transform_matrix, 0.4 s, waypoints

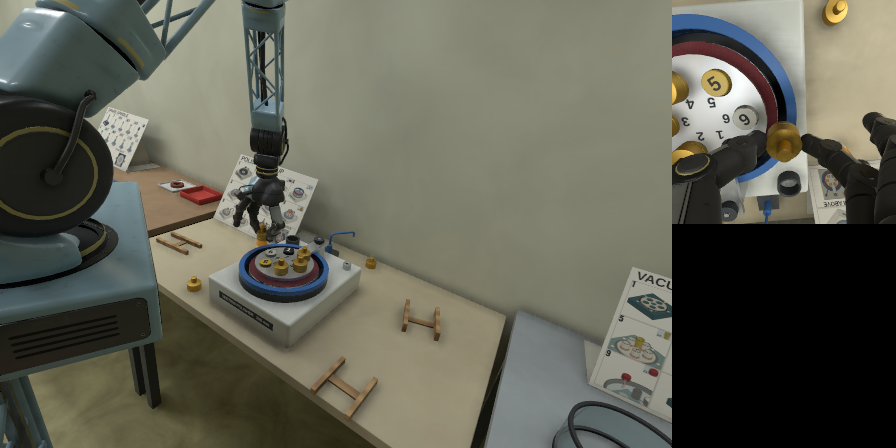R 485 390 178, 1 4 -100, -31 95 3, 33, tips 0 -29 175, 30 94 176, 0 27 177, -30 94 176. Base. Camera 162 -456 630, 52 75 -41, 85 -51 13
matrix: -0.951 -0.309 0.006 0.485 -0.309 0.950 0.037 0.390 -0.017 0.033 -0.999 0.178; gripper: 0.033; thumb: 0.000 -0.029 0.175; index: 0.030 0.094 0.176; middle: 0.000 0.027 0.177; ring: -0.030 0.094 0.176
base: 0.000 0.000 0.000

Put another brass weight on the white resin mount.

matrix: -0.951 -0.308 0.002 0.490 -0.308 0.951 0.030 0.339 -0.011 0.028 -1.000 0.195; gripper: 0.018; thumb: 0.000 -0.012 0.169; index: 0.030 0.095 0.176; middle: 0.000 -0.001 0.167; ring: -0.030 0.095 0.176
